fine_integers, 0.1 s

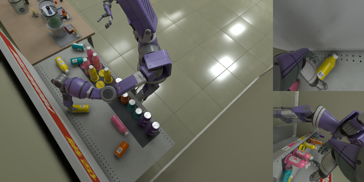R 253 -395 220, 75 55 -36, -60 80 0, 77, tips 15 1 124, 21 93 126, 4 93 126, -12 94 121. L 553 194 123, -29 -21 -93, -33 -90 30, 75, tips 15 -2 125, 21 -92 126, 4 -92 125, -13 -93 121. Base. Camera 303 682 1214, -16 -40 -90, -97 23 7
25284,-39452,22019,-6167,18598,4191,7750,1476,50,12439,2090,9287,12558,372,9313,12574,-1218,9354,12122,55318,19422,12317,28005,-5398,-3653,7493,1510,-201,12460,2116,-9191,12567,369,-9196,12549,-1270,-9296,12148,0,0,0

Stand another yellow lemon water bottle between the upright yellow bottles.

25292,-39462,22018,-6166,18596,4193,7776,1445,19,12432,2086,9349,12550,377,9364,12572,-1213,9390,12162,55035,20633,10808,29072,-4153,-3343,7456,1525,-192,12458,2113,-9150,12548,370,-9214,12550,-1267,-9224,12149,-14,14,0
